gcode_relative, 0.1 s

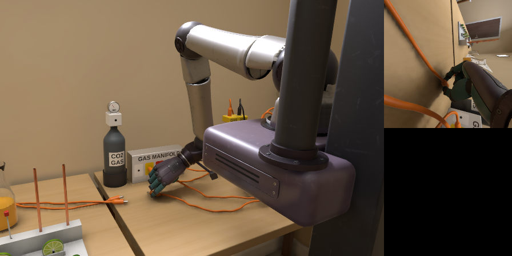R 519 100 797, 54 35 -77, -51 86 3, 0, tips 15 37 122, 22 61 124, 6 43 70, -10 40 63, -21 39 57. Base. Camera -303 462 1253, 83 -50 -25, -51 -86 4

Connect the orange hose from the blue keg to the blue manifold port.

G91 G1 X0.0 Y0.0 Z0.0 A0.0 B0.0 C0.0 S0.0
M100 (ring) 0.0 -0.1 -1.4
